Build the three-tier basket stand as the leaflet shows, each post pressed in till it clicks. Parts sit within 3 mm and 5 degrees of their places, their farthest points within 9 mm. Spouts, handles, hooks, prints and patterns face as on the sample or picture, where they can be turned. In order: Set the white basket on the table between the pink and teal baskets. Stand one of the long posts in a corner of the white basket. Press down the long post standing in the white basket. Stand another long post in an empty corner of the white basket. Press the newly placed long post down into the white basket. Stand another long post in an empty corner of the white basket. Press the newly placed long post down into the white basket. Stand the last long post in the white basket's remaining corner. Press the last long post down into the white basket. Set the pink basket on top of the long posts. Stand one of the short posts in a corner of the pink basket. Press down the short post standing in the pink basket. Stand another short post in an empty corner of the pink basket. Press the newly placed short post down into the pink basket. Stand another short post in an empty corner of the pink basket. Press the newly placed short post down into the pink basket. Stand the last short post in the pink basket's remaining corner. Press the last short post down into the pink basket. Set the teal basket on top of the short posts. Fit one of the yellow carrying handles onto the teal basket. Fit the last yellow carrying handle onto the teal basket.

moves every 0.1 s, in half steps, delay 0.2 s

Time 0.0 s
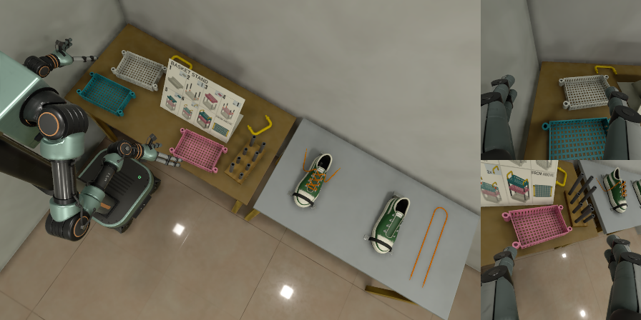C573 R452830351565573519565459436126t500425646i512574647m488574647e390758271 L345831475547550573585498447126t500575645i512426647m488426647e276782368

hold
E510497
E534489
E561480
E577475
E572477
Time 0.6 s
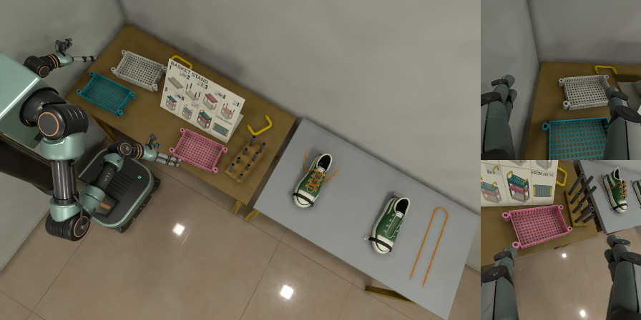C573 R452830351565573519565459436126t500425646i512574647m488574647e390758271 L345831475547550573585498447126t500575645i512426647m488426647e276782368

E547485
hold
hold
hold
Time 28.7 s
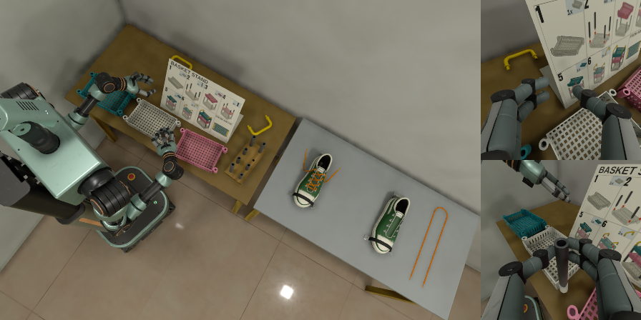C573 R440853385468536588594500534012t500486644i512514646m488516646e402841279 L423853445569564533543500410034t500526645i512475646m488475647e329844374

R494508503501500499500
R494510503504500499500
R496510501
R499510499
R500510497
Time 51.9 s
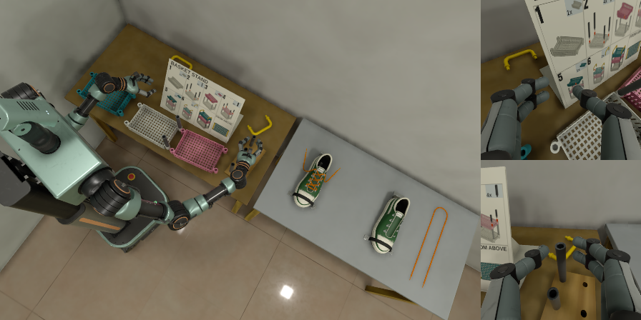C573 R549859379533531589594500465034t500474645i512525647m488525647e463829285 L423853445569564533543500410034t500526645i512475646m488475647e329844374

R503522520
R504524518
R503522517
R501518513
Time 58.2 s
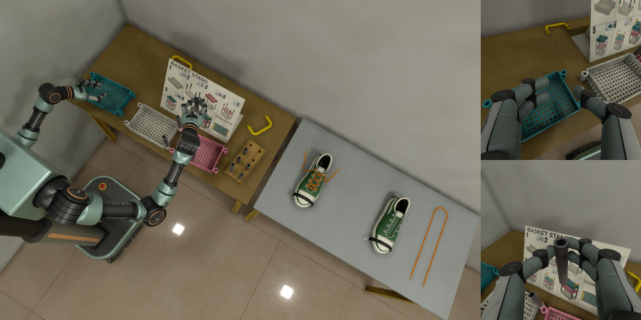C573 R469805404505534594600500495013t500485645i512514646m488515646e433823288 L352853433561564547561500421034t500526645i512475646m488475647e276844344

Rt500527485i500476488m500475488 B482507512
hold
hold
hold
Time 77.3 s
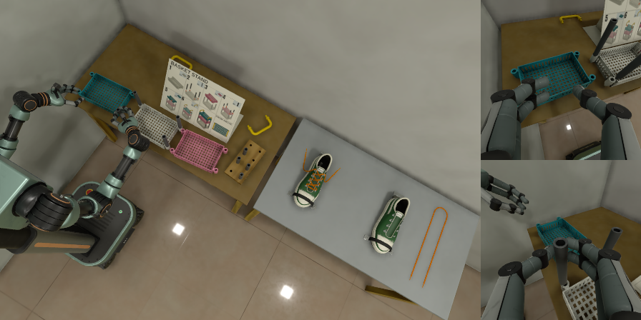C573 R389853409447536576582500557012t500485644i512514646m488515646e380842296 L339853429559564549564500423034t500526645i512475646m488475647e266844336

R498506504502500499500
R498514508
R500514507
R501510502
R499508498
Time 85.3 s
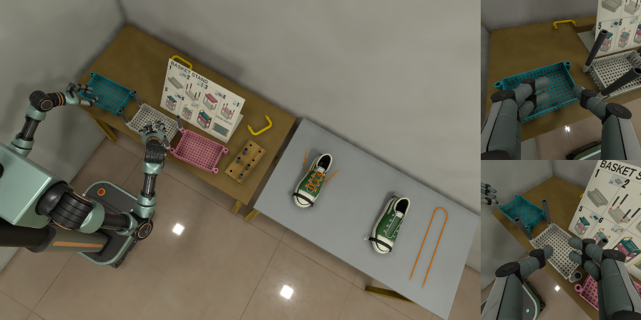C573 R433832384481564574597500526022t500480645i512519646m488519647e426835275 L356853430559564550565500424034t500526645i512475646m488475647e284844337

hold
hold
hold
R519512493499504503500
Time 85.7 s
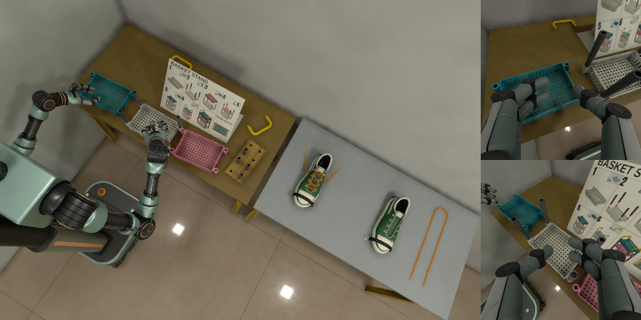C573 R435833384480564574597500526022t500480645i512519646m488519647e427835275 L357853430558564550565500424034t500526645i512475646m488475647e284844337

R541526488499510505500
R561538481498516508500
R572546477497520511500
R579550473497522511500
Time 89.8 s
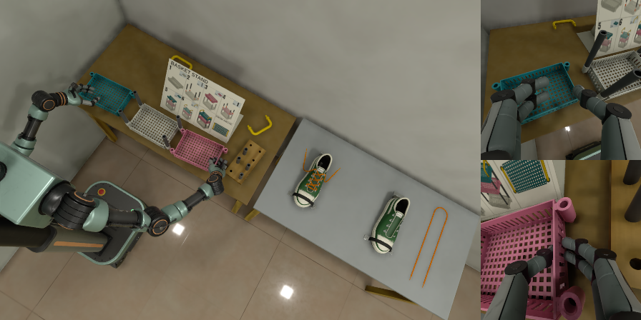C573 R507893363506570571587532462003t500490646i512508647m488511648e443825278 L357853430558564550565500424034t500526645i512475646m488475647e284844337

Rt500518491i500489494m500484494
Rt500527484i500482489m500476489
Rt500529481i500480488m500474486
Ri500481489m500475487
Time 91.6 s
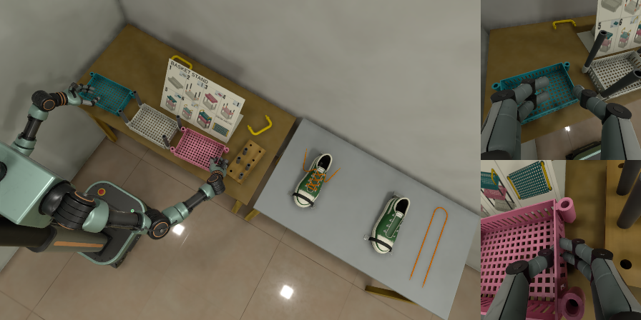C573 R509886362506570571587531461000t500492645i512505645m488509646e445823274 L357853430558564550565500424034t500526645i512475646m488475647e284844337

R505430497499496503500
R502416499498490504500
R496402500496484505500
R490392506496484505500
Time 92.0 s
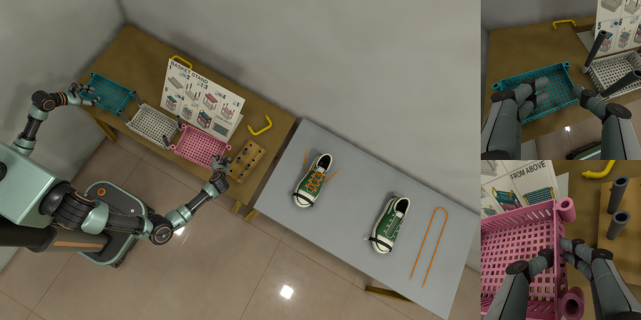C573 R511871361502572570588532464000t500492645i512504645m488509646e449818269 L357853430558564550565500424034t500526645i512475646m488475647e284844337

R480394509496486505500
R462406518497490502500
R440420528496494498500
R420444537498502497500
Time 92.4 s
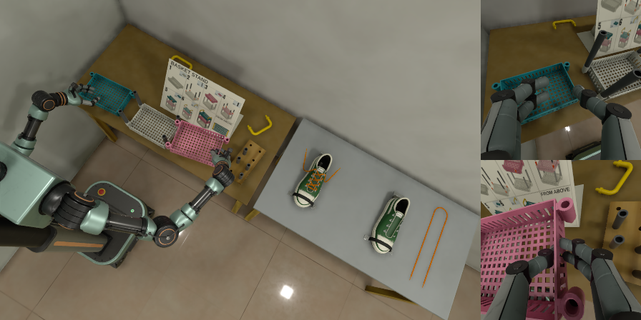C573 R506849364494574567590533472000t500492645i512505645m488509646e455810267 L357853430558564550565500424034t500526645i512475646m488475647e284844337

R410464543501508497500
R403478547503510498500
R401488548503510498500
R401496548504512500500
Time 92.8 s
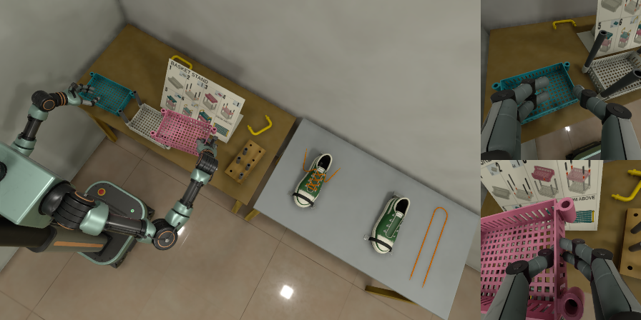C573 R488840373499575567590530468000t500492645i512505645m488509646e452814266 L357853430558564550565500424034t500526645i512475646m488475647e284844337

R401498548505512501500
R401498548505512501500
R403498547504514500500
R408498544504512500500
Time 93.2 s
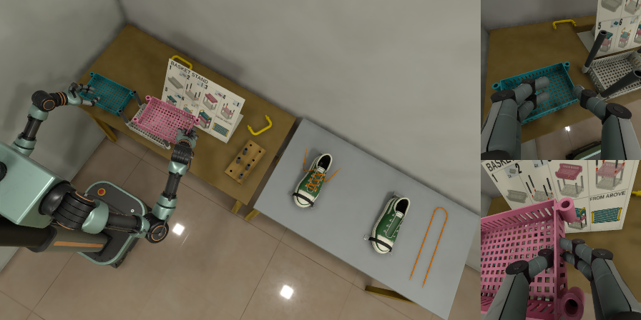C573 R466840384505572569587531461000t500492645i512505645m488509646e437829275 L357853430558564550565500424034t500526645i512475646m488475647e285844337

R412500540503512501500
R432500530503510501500
R455498522503506501500i500482491m500475487
R477498509
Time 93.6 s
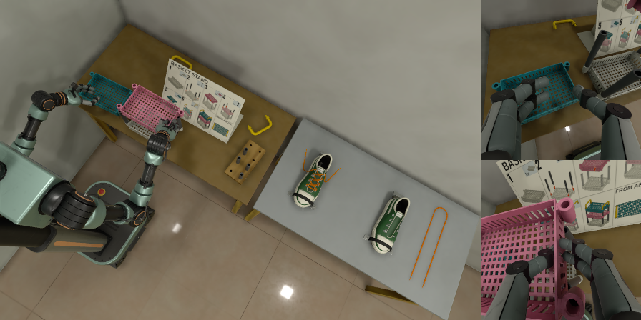C573 R449840393512571570583532454000t500492645i512505645m488509646e412840291 L357853430558564550565500424034t500526645i512475646m488475647e285844337

hold
hold
hold
hold
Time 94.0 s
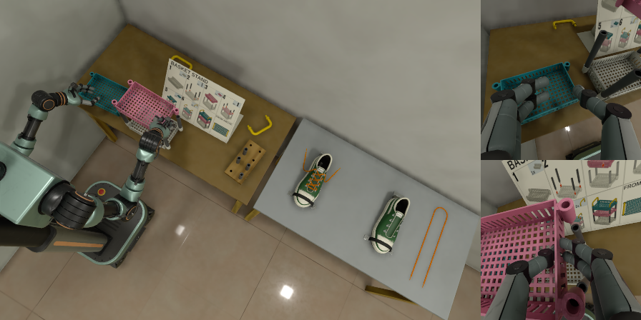C573 R446841394512571570582532453000t500492645i512505645m488509646e407841293 L357853430558564550565500424034t500526645i512475646m488475647e284844337

hold
R498512501498500497500
R498524501495500491500
R497528502496500489500
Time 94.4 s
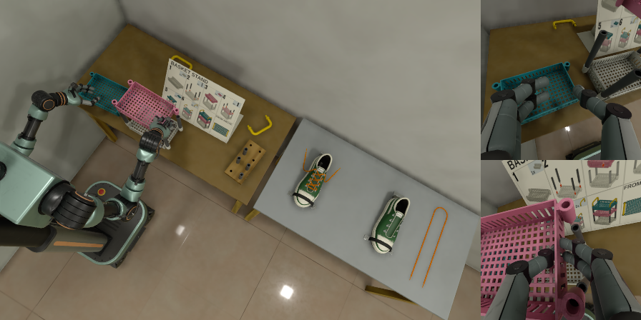C573 R446842394513571569583531453000t500492645i512505645m488508646e406841294 L357853430558564550565500424034t500526645i512475646m488475647e284844337

R498526501497498490500
R499520498
R499512498
R499510498500502500500
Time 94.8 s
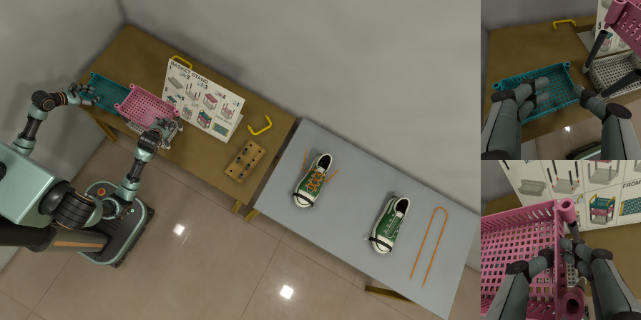C573 R446848395517572567585524453000t500492645i512505645m488508646e401842294 L357853430558564550565500424034t500526645i512475646m488475647e284844337

R499510498499502498500
R497508499496500493500
R497506499493500488500
R497506499492500486500
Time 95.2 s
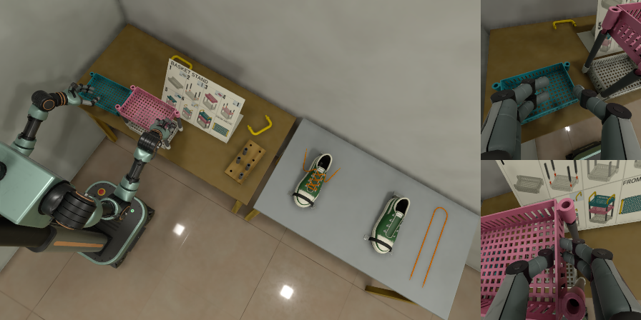C573 R446850395520572566585521452000t500492645i512505645m488508646e399842294 L357853430558564550565500424034t500526645i512475646m488475647e284844337

R496506498492500486500
R498508497495500491500i500480489
R499510498
R499508498
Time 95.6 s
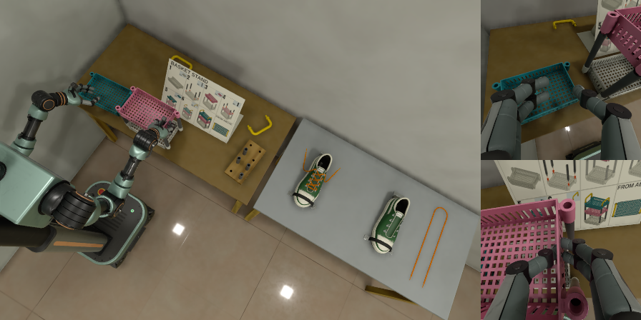C573 R446852395526574562587510451000t500493644i512506646m488507646e392842297 L357853430558564550565500424034t500526645i512475646m488475647e284844337

hold
hold
Rt500521488i500484492m500482491 L509480495500508500500
Rt500508497i500494498m500494498 L517460490500518500500
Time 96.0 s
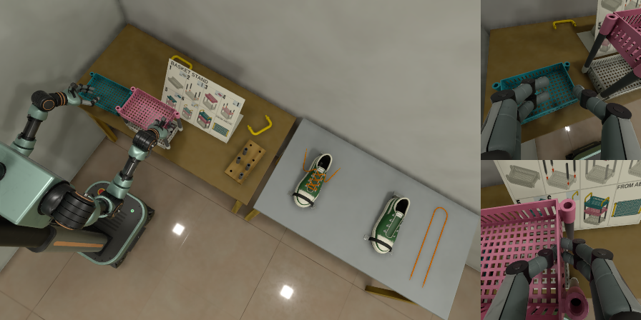C573 R446852395527573562587510451000t500493644i512506646m488507646e392842297 L357853430559564550565500424034t500526645i512475646m488475647e284844337

R500504500t500499500i500501500m500501500 L524442486500526500500
Rt500498500i500502500m500502500 L529430483500532500500
Rt500497500i500503500m500503500 L533422481500536500500
Rt500496500i500504500m500504500 L535422480500536500500
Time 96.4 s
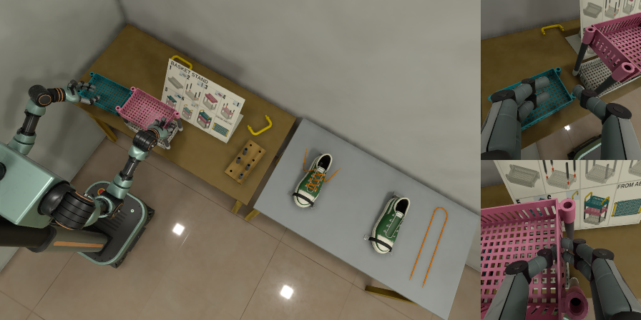C573 R446853395526574562587510451001t500490645i512508646m488509647e392842297 L362842427566564538550500413034t500526645i512475646m488475647e286844347

R499496498499500498500t500492500i500508500m500507500 L533424481500534500500
Rt500494500 L530430480500532500500
L523444484500526500500
R501494497i500503501 L517460490500518500500
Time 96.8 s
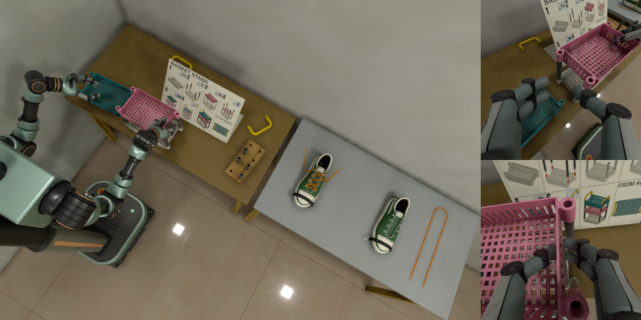C573 R446853395527574562587509451014t500484645i512514646m488515647e391842297 L369826423574564520526501403034t500526645i512475646m488475647e294841361

R501476497 L509480495
R499454498 L501494497499502498500
R499442498
R502436496500498500500t500495501i500504500m500504500
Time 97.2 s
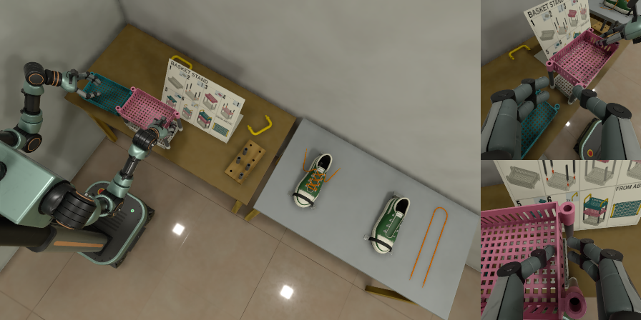C573 R446847395527574562587510451017t500483645i512517647m488517647e392842299 L372821422575564514518500402034t500526645i512475646m488475647e297839366

R520436491500494500500t500493501i500506500m500506500 L499498498
R542438485500490500500t500494500
R564440479501484502500
R577436474501480502500
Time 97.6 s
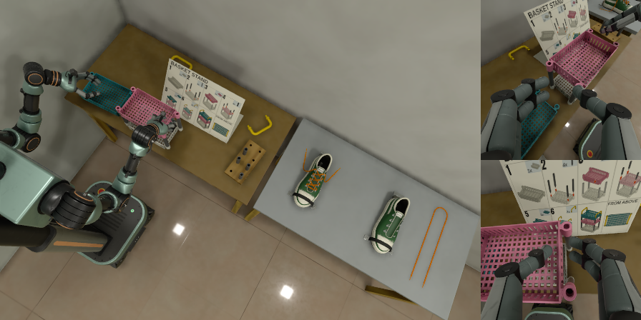C573 R450835393524574563589509455028t500477646i512522647m488522647e405840301 L372821422576564514518500402034t500526645i512475646m488475647e297839366

R580436470500480500500
R579436468500480500500
R578434471500480500500
R576436472500480500500
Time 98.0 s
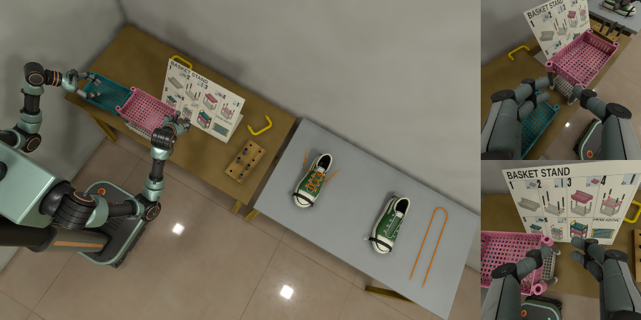C573 R468821387515574566594510468030t500476645i512523647m488523647e440827290 L372821422576564514518500402034t500526645i512475646m488475647e297839366

R580434470500480500500
R580434470500480500500
R578434471500480500500
R579436473502480499500
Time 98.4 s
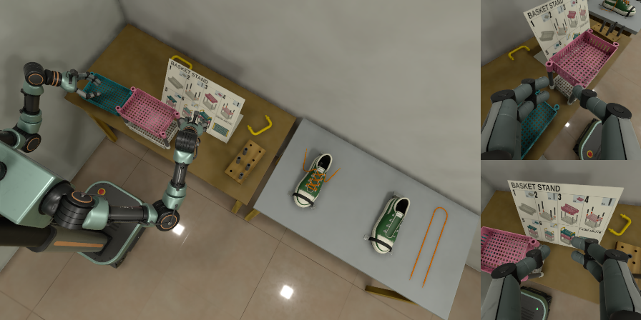C573 R488806380503574567598510484030t500476645i512523647m488523647e457809282 L372821422576564514518500402034t500526645i512475646m488475647e296839366

R573440474502482499500
R565444476500484500500
R550456482500486500500
R532470488499490498500
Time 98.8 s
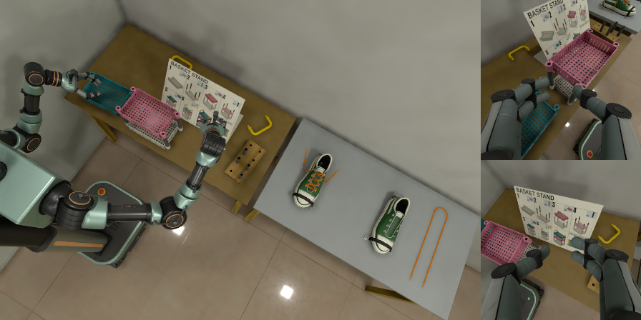C573 R503793375494574567599510498030t500476645i512523647m488523647e464797286 L372821422576564514518500402034t500526645i512475646m488475647e297839366

R514482492
hold
hold
R497498499
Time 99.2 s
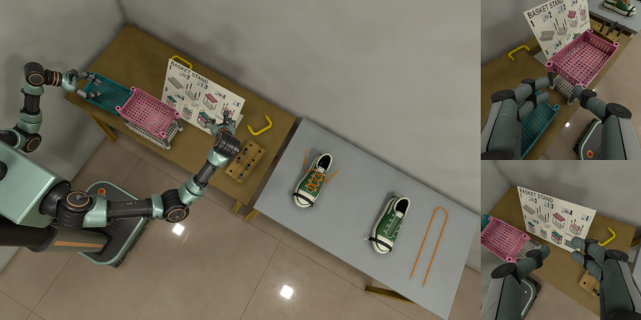C573 R507790374492574567599510501030t500476645i512523647m488523647e465793289 L372821422576564514518500402034t500526645i512475646m488475647e297839366

hold
B500497501
B500492502
B500485503
B500479504
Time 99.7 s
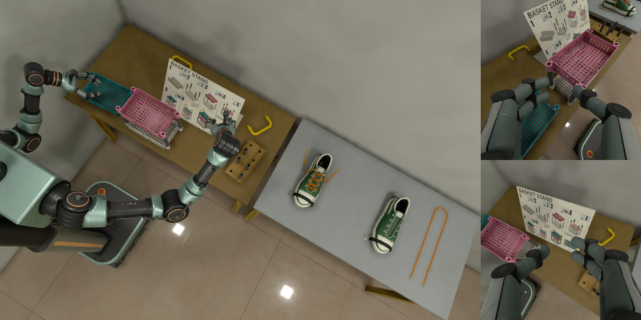C573 R507790374492574567600509501030t500476645i512523647m488523647e467793289 L372821421576564514518500402034t500526645i512475646m488475647e298839365

B500473505
B500469506
B500463507
L499498498 B500458509
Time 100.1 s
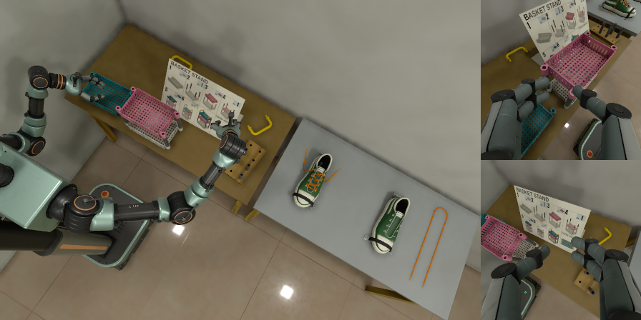C573 R514790371491574566600510502030t500476645i512523647m488523647e476793285 L379821417575564515519500402034t500526645i512475646m488475647e306839359

B500454510
B501449511
B501445511
B500441512
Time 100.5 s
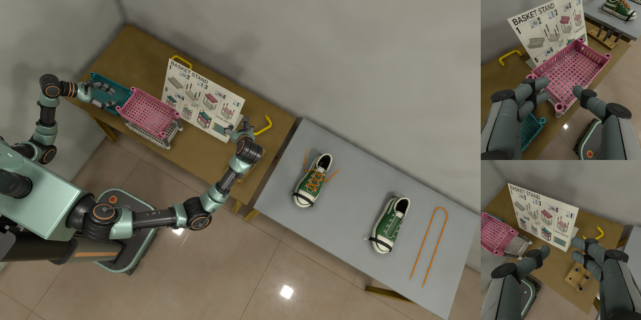C573 R529790367489574566599509505030t500476645i512523647m488523647e494793280 L392821409575564517522500403034t500526645i512475646m488475647e322839349

B500439512
B501436513
B501433514
B501431514
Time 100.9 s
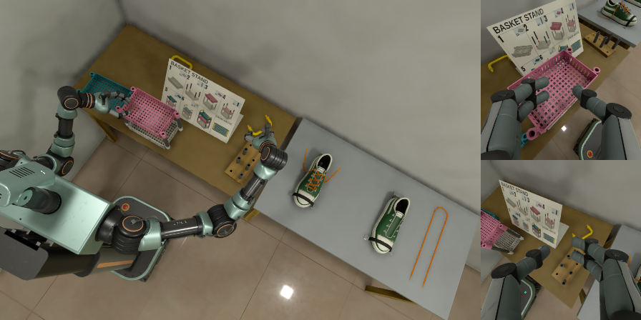C573 R549790361487574566599510509030t500476645i512523647m488523647e518793273 L411821398574564520526500403034t500526645i512475646m488475647e344839335

B501428515
B501427515
B500427515
B500428515
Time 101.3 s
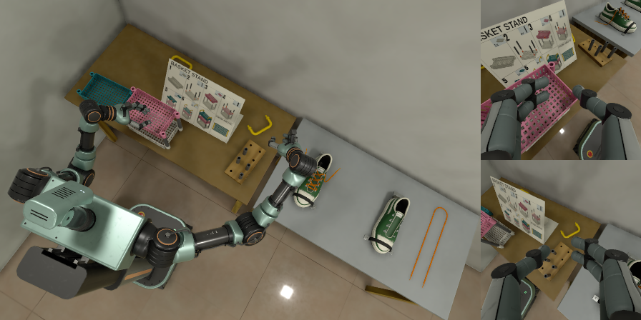C573 R573790356484574565599510513030t500476645i512523647m488523647e547793266 L434821387573564523530500405034t500526645i512475646m488475647e369839320

B501427515
B501429515
B501430514
B501432514
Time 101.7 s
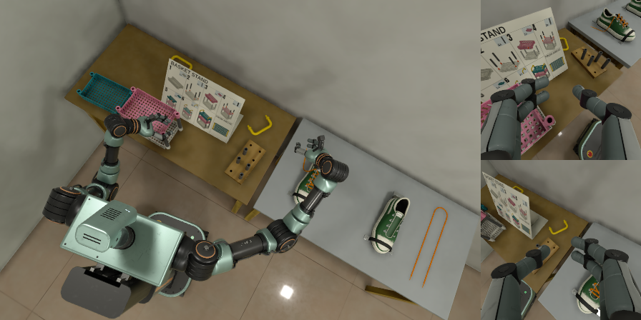C573 R598790351481574564598510518030t500476645i512523647m488523647e575793261 L457821376572564527535500406034t500526645i512475646m488475647e396839307

B501434514
B500437513
B500440512
B500444511
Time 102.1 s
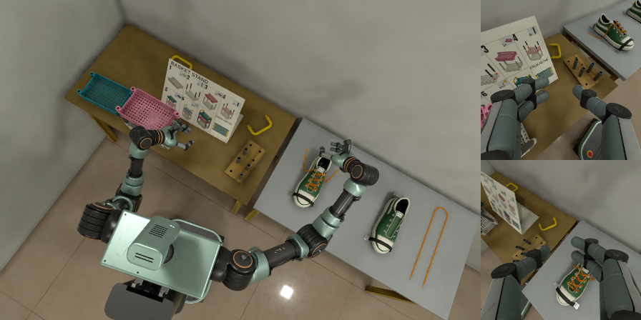C573 R622791349478574563597510522030t500476645i512523647m488523647e602793257 L480821367571564530539500408034t500526645i512475646m488475647e421839295

B500448511
B500453510
B501457509
B501462508
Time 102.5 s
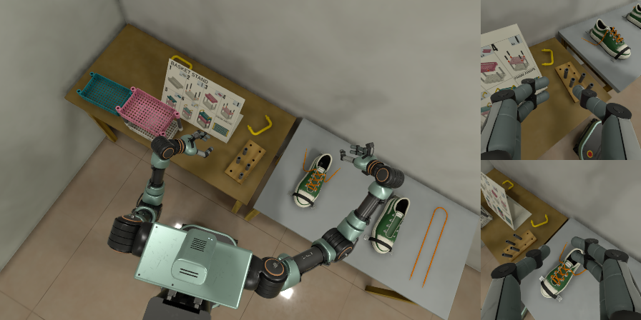C573 R641791347476574563596510525030t500476645i512523647m488523647e624793254 L499821360570564532542500409034t500526645i512475646m488475647e441839287

B500467507
B500472506
B500478504
B500483503
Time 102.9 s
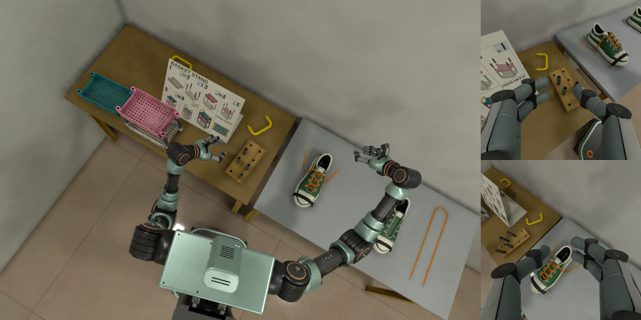C573 R655791346474574562595510528030t500476645i512523647m488523647e638793253 L512821355569564534544500410034t500526645i512475646m488475647e454839282

B500489502
hold
hold
hold
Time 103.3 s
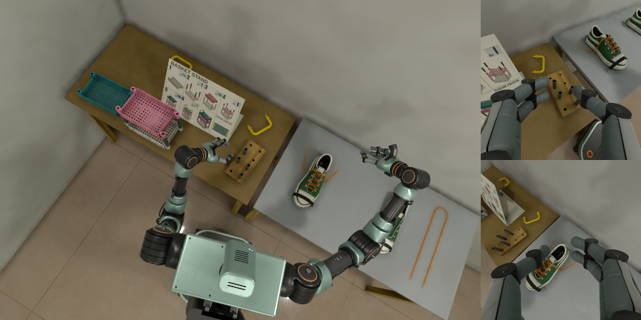C573 R659791346474574562595510529030t500476645i512523647m488523647e643793253 L517821354569564534545500411034t500526645i512475646m488475647e459839280

hold
hold
hold
hold
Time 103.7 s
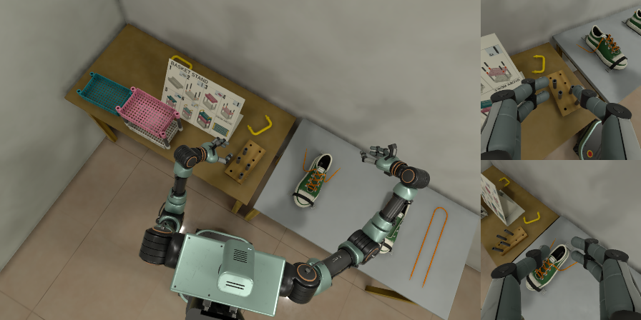C573 R658790346474574562595510529030t500476645i512523647m488523647e642793253 L516821354569564534545500411034t500526645i512475646m488475647e459839280

hold
hold
L502522491501504496500
L509548485504508491500
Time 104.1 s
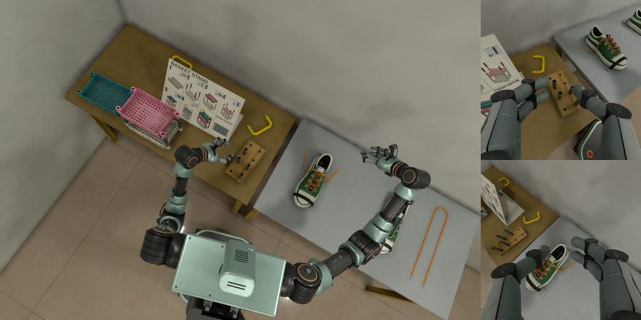C573 R659791346474574562595510528030t500476645i512523647m488523647e642793253 L516821354569564534545500410034t500526645i512475646m488475647e459839280

L514570480504510484500
L518586475506514482500
L520596472507516480500
L522600472507516480500
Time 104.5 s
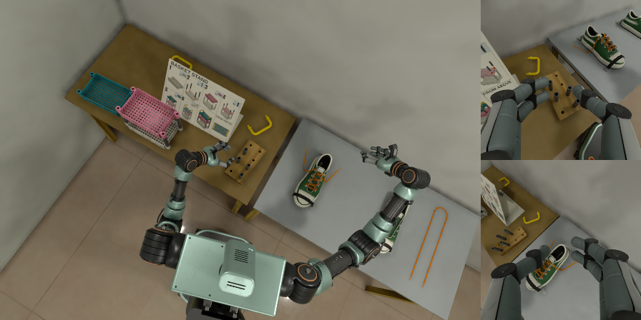C573 R659791346474574562595510529030t500476645i512523647m488523647e642793253 L519833351576557531539499408034t500526645i512475646m488475647e455843267

L522600472507514480500
L520594472507514480500
L520594472506514482500
L519586477506514482500
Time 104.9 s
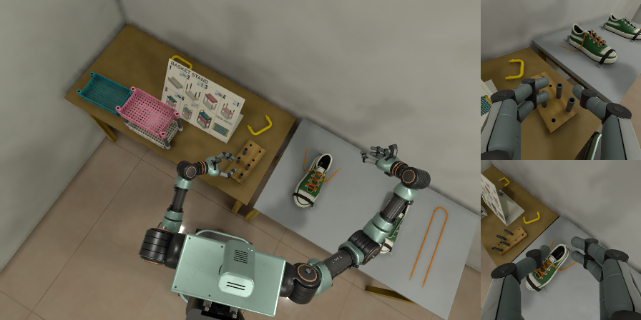C573 R659791346474574562595510529030t500476645i512523647m488523647e642793253 L525854345587543524527499404034t500526645i512475646m488475647e453844254

L514564482505510486500
L509544487504508491500
L502520493
L499504496
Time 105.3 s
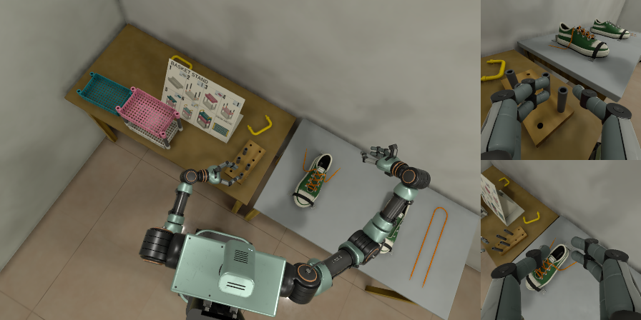C573 R659791346474574562595510528030t500476645i512523647m488523647e642793253 L529871340593532518519499402034t500526645i512475646m488475647e455844253

hold
hold
L506510500
L515520500
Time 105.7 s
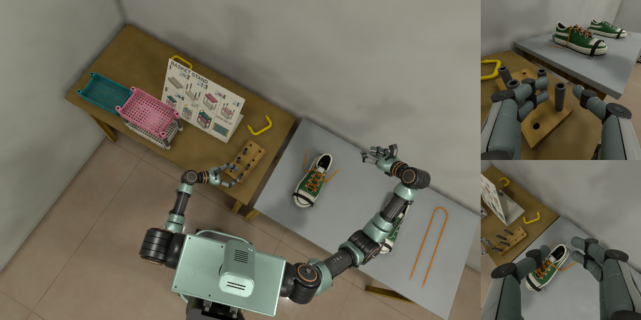C573 R659790346474574562595510529030t500476645i512523647m488523647e642793253 L530873340594531516517500402034t500526645i512475646m488475647e455844254

L517524502
L517526502
L517524502
L515518500
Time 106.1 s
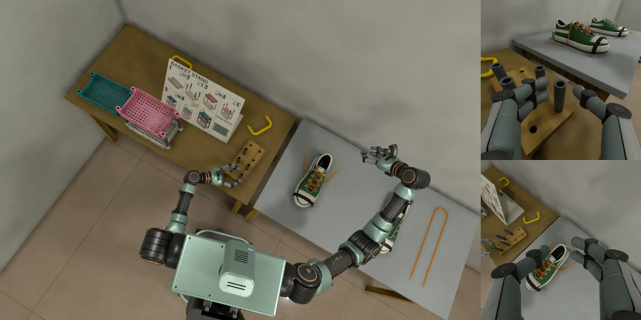C573 R659791346474574562595510528030t500476645i512523647m488523647e642793253 L533878340594531516517500401034t500526645i512475646m488475647e459844255

L506510500
hold
hold
Lt500496500i500504500m500504500
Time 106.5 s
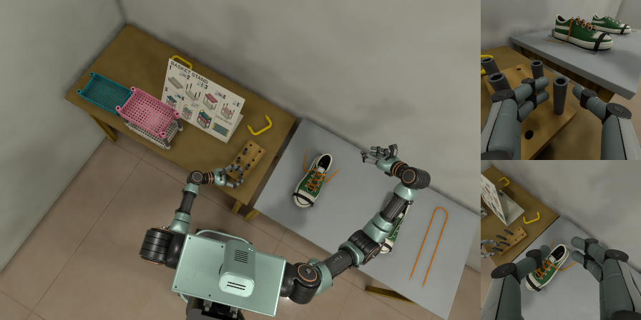C573 R659791346474574562595510529030t500476645i512523647m488523647e642793253 L535881341594531516517500402034t500526645i512475646m488475647e461844256

Lt500495500i500505500m500505500
Lt500495500m500505500
Lt500495500i500505500m500505500
Lt500495500i500505500m500505500
Lt500495500i500505500m500505500
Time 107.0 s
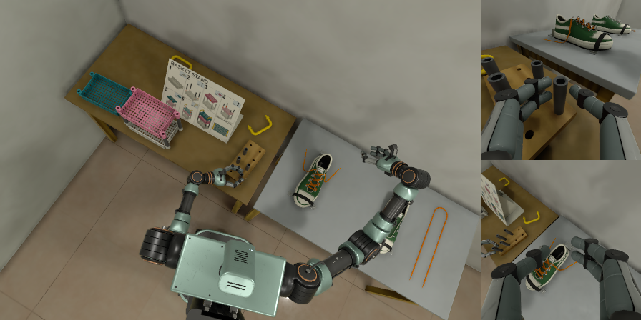C573 R659791346474574562595510529030t500476645i512523647m488523647e642793253 L535881341594531516517500402023t500520645i512480646m488481647e461844256

Lt500495500i500505500m500505500
Lt500500499i500505500m500500499
Lt500493497i500504498m500505498
Lt500481491i500512494m500514494
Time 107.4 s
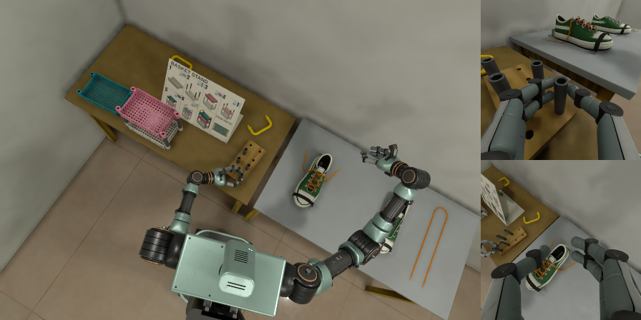C573 R659791346474574562595510529030t500476645i512523647m488523647e642793253 L535881341594531516517500402017t500518646i512484647m488483647e461844256

Lt500471485i500520491m500522491
Lt500470483i500522489m500524489
Lt500472484
hold
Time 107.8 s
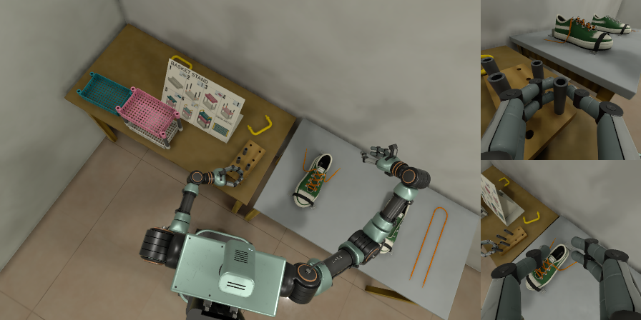C573 R659791346474574562595510529030t500476645i512523647m488523647e642793253 L535881341594531516517500402013t500514644i512485646m488484646e461844256

Lt500473485i500522490m500525489
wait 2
L498478499
L496458501
L484454512499496502500
